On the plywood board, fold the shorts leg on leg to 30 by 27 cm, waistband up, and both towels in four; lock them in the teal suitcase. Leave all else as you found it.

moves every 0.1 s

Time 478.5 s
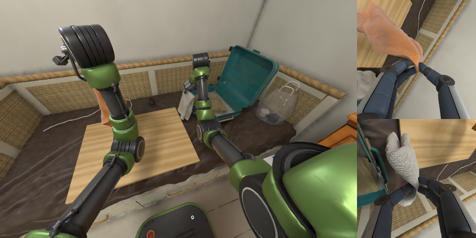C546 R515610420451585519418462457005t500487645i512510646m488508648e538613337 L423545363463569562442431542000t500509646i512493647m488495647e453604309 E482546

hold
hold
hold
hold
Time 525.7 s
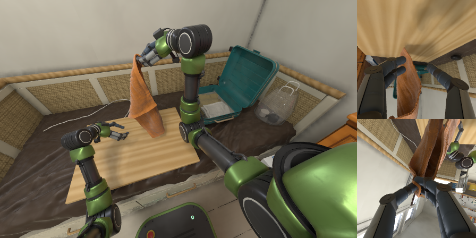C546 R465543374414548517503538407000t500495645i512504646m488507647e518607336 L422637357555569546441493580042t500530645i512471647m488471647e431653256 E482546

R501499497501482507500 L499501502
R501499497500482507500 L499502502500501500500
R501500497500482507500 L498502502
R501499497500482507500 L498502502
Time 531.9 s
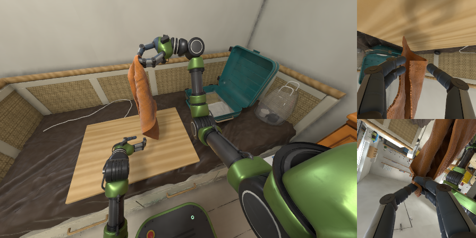C546 R464542369424519438562551440000t500496645i512504646m488506647e531608340 L446639344531549581407499536042t500530645i512471647m488471647e446660220 E482546

hold
hold
L501499499500499500500
hold
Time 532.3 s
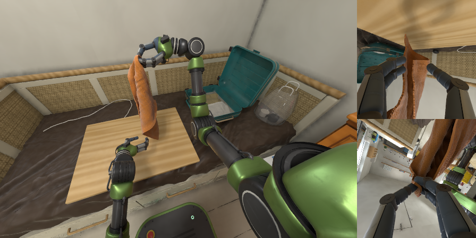C546 R464542369424519438562551440000t500496645i512504646m488506647e531608340 L449639343527547584405500530042t500530645i512471647m488471647e446660219 E482546

L500499499
hold
Lt500496500i500505500m500505500
hold
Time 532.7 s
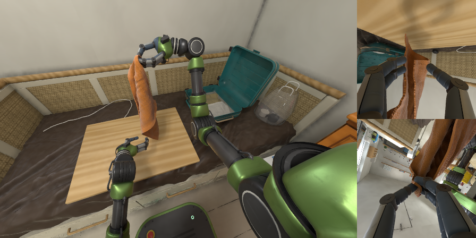C546 R464542369424519438562551440000t500496645i512504646m488506647e531608340 L449639343527547584405500530039t500528645i512473647m488473647e446660219 E482546

L500499500t500496500i500505500m500505500
L501499501t500496500i500505500m500505500
L501499503500499500500t500500501i500501500m500501500
L501499504t500493498i500506498m500506498
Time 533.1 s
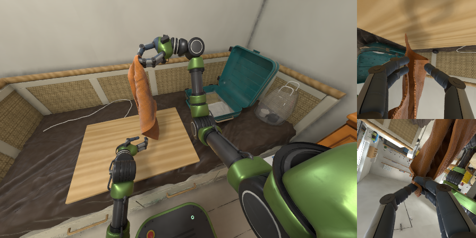C546 R464542369424519438562551440000t500496645i512504646m488506647e531608340 L450639344526547584404500530031t500525646i512477647m488477646e446660219 E482546

L501499505t500497500i500502500m500502500
L502498506500499500500t500492498i500507499m500506499
L503498508t500501501i500499501m500500501
L503498510500499500500m500499501
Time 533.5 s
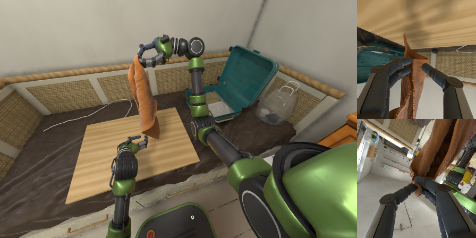C546 R464542369424519438562551440000t500496645i512504646m488506647e531608340 L450639346525547585404500529022t500520645i512481646m488481646e446660222 E482546

L504498513t500503501
L505498516500499500500i500499500
L506498518
L506499519500499500500
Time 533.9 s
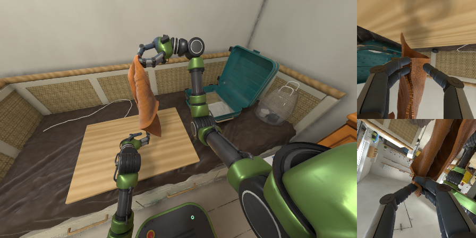C546 R464542369424519438562551440000t500496645i512504646m488506647e531608340 L452638352525547585404500528026t500522645i512479647m488479647e447660227 E482546

L506499518
L506499517
L505498513
L503498508
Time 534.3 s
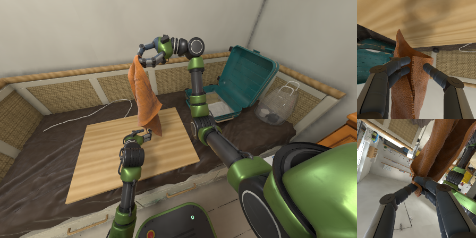C546 R464542369424519438562551440000t500496645i512504646m488506647e531608340 L453638357524547585404500527026t500522645i512479647m488479647e448659233 E482546

hold
hold
hold
hold
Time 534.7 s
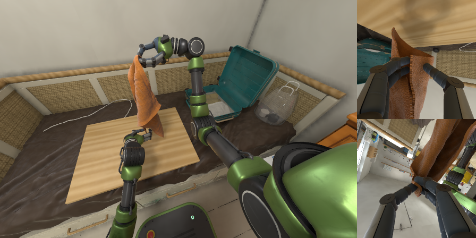C546 R464542369424519438562551440000t500496645i512504646m488506647e531608340 L454638357524547585404500527026t500522645i512479647m488479647e448659234 E482546

hold
L500500500
L499500499
hold
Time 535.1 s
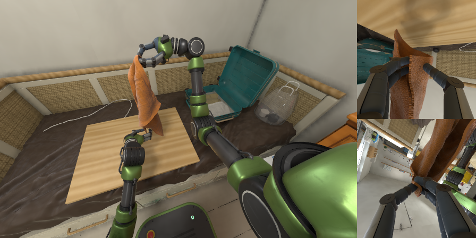C546 R464542369424519438562551440000t500496645i512504646m488507647e531608340 L453638358524547585404500527026t500522645i512479647m488479647e448659234 E482546

L499500499
hold
hold
hold
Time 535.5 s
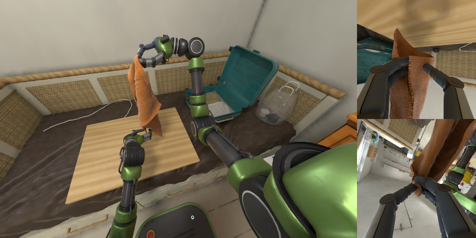C546 R464542369424519438562551440000t500496645i512504646m488507647e531608340 L453638358524547585404500527026t500522645i512479647m488479647e448659234 E482546

hold
hold
hold
hold
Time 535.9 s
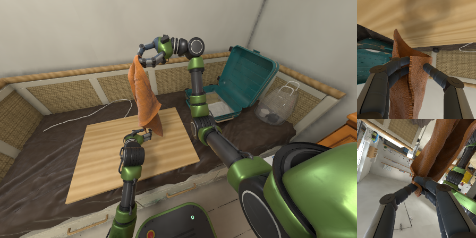C546 R464542369424519438562551440000t500496645i512504646m488507647e531608340 L453638358524547585404500527026t500522645i512479647m488479647e448659234 E482546

hold
hold
hold
hold
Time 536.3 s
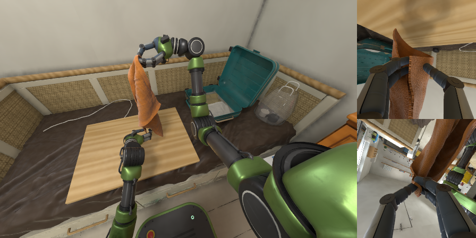C546 R464542369424519438562551440000t500496645i512504646m488507647e531608340 L453638358524547585404500527026t500522645i512479647m488479647e448659234 E482546

hold
hold
hold
hold
L501499498t500499500i500501500m500502500
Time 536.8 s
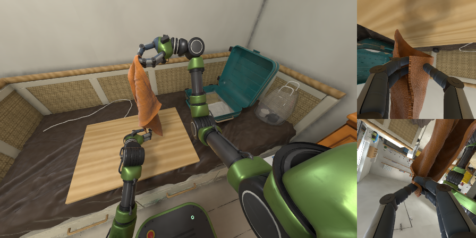C546 R464542369424519438562551440000t500496645i512504646m488507647e531608340 L453638358524547585404500527026t500522645i512479647m488479647e448659234 E482546

Lt500495500i500505500m500505500
L502499497
L502499497t500495500i500505500m500505500
L502499496t500495500i500505500m500506500
